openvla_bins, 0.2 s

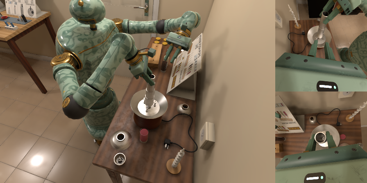R 64 -52 685, 57 60 56, -13 74 -66, 32. L 154 -158 743, -47 88 7, -78 -46 43, 24. Base. Camera 792, 0 -67 -74

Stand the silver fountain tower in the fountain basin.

128 131 131 128 128 128 50 128 128 128 128 128 128 56 128 128 128
